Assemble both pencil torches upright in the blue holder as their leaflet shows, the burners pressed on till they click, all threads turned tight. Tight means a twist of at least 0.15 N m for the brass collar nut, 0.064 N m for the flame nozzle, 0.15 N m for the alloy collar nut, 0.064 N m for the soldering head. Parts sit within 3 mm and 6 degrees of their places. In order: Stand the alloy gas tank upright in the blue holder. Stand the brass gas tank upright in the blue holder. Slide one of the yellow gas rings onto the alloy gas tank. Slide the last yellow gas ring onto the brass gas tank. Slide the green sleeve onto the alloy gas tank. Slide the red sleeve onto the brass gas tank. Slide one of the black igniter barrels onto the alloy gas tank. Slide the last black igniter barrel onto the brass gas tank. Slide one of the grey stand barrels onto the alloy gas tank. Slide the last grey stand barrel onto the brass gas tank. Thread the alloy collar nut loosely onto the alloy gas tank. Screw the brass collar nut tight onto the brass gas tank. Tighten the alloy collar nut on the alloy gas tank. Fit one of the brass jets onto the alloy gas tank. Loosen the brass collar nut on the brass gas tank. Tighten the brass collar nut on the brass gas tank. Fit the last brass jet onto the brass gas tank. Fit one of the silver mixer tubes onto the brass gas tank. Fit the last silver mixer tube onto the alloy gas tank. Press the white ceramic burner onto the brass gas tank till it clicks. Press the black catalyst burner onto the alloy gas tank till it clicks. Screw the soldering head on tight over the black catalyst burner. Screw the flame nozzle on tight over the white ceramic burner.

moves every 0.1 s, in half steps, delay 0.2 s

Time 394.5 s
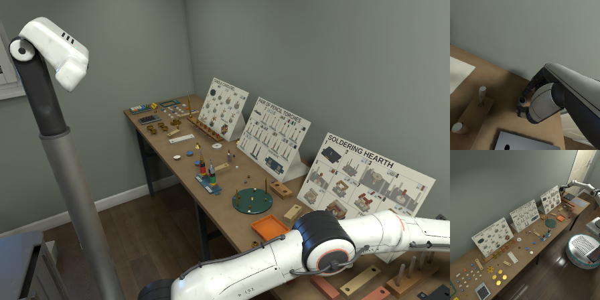C529 R663702406495599511592500538018t521539676i521595678m509561605r486557594l469555585e537617365

R498500500
hold
hold
Rt500505500i500493500
hold
Ri500493499
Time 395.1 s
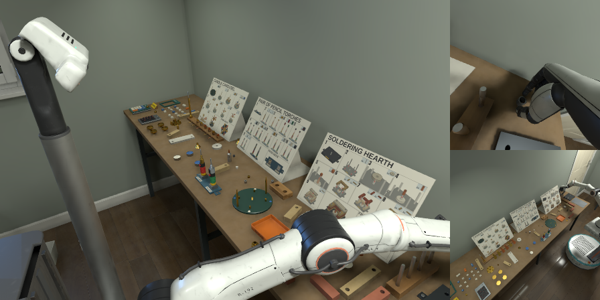C529 R663702406496599512593499538018t521539676i521595678m509561605r486557594l469555585e537617365

Rt500504500i501493499
Ri501494500
Rt500501500i500499500
Rt501504498i501496498m500500498r500501498l501501498
Rt501507498i501494497m500499495r500500496l501501496
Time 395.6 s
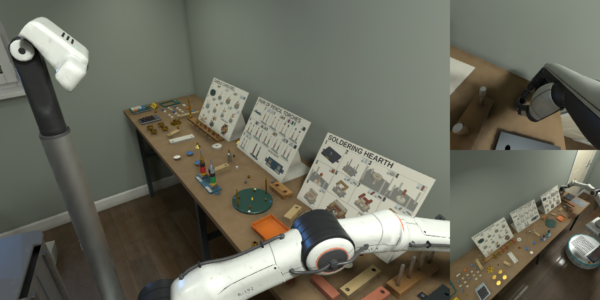C529 R663702406496599512593499538009t521543677i522586679m509562605r486557594l469555585e537617365

R498490499r500500496
R498472499t501508499i501493499m500500495r500500496l501501496
R493458498500504500500m500500495r500500496l501501496
R482452494500510500500r500501496
R469454491500520500500m500500496r500501496l500501497
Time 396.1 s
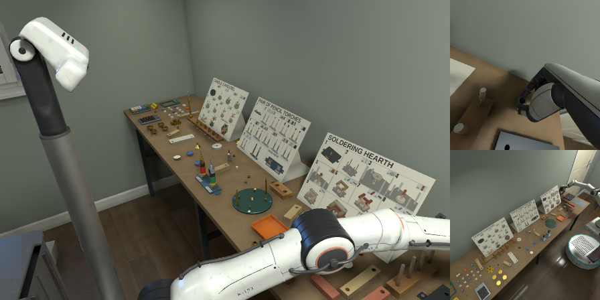C529 R663700406496599512593499538008t521544676i522586678m509561600r486557589l470556580e537616365

R457458486500528500500m500500496r500501496l500501497
R453462485500532500500
R455464484498534500500m500500496r499501496l500501497
R455466484499532502500
R455466486499530502500m500501497r499502498l500501498
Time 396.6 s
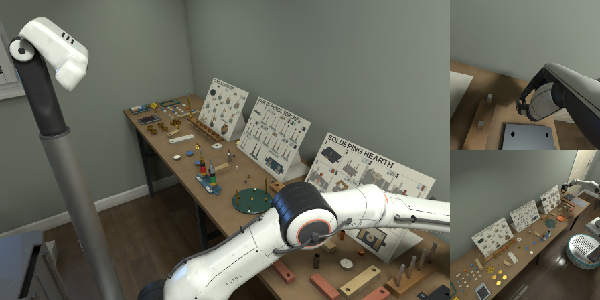C529 R654687402500599513599498515008t522545677i523586678m510561593r486558583l470558575e523594365

R457466484499530502500
R457466486499532502500m500502498r500502499
R453464485497534503500
R448460482497536503500
R441456479499540502500
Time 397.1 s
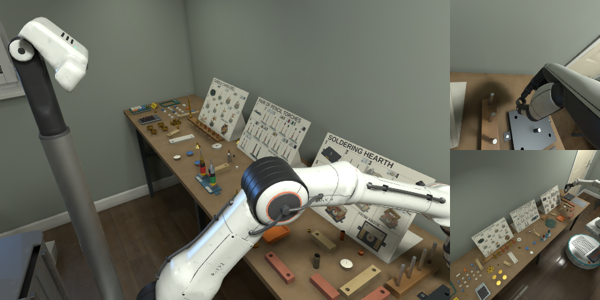C529 R642678399503599514599499484009t522545677i523586678m510563589r486560580l469559573e510582366

R433450477499548502500
R424442475499556502500
R415434471499564502500
R410430469497566505500
R412432470498566507500
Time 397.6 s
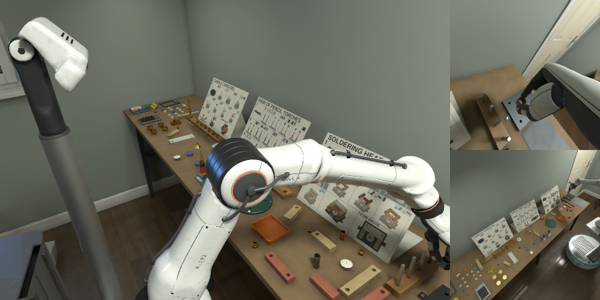C529 R625665392509599512582499442009t522545677i523586679m510564589r486560580l469559573e493572366

R420438474498560507500
R431448478497552505500
R444458481499542504500
R462472487499528506500
R477482491499516504500
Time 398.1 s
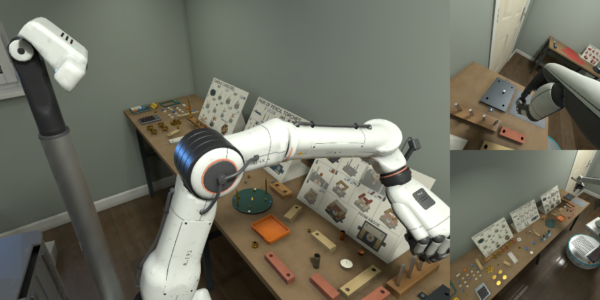C529 R605649386514599506542500409009t522545677i523586679m510564589r486560580l469559573e485569366

hold
R497498497499502504500
hold
hold
B500501500
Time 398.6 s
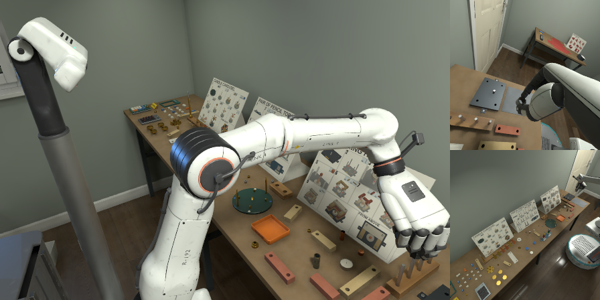C529 R600645384513599504529500404009t522545677i523586679m510564589r486560580l469559573e485569366

B498504500
B496509500
R496498501 B495515500
B493520500
B491524500
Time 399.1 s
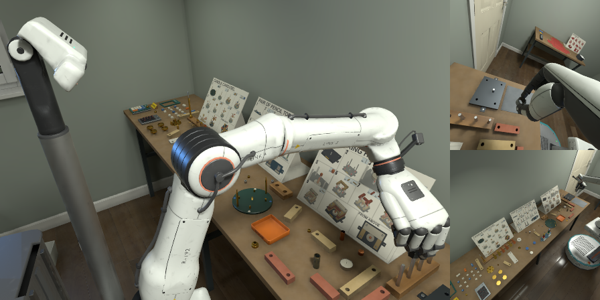C529 R598645386512599504529501404009t522545677i523586679m510564589r486560580l469559573e483569369

B490528500
B488533499
B486537499
B485541500
B483546500
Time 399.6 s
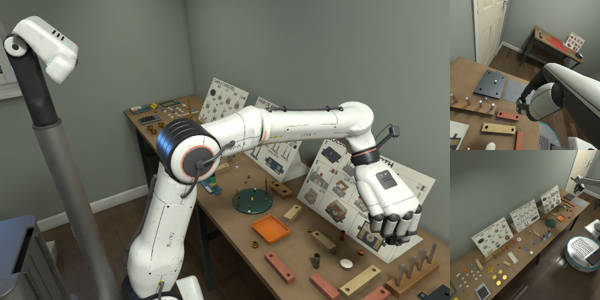C529 R589645397512599504529501404009t522545677i523586679m510564589r486560580l469559573e475569380

B482550500
B481553500
B480556500
B479558500
B477561499
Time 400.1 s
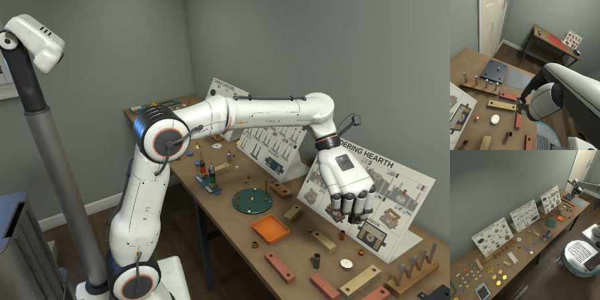C529 R572645418512599504529501404009t522545677i523586679m510564589r486560580l469559573e458569401

B477563499
B476566500
B476567500
B475568500
B474569500
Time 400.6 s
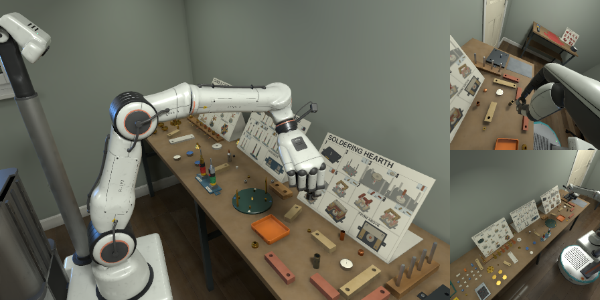C529 R550645447512599504529500404009t522545677i523586679m510564589r486560580l469559573e435569429

B474569499
B475569499
B475569500
B475568500
B475568500
